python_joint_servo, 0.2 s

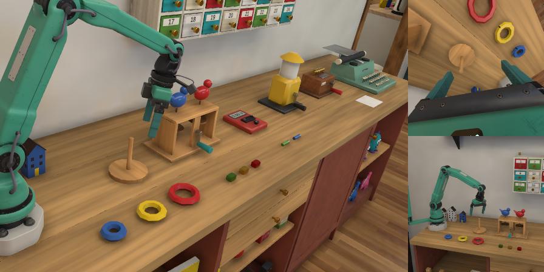R joints -39 18 98 75 31, 317 253 1076, -15 -12 -98, 15 -98 10, 110. Camera 300 -848 1636, 14 88 -46, 98 -7 16
arm.servo_j([-0.674, 0.309, 1.716, 1.316, 0.533])
arm.gripper.move(0.110)

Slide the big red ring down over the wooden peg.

arm.servo_j([-0.567, 0.492, 1.613, 1.342, 0.332])
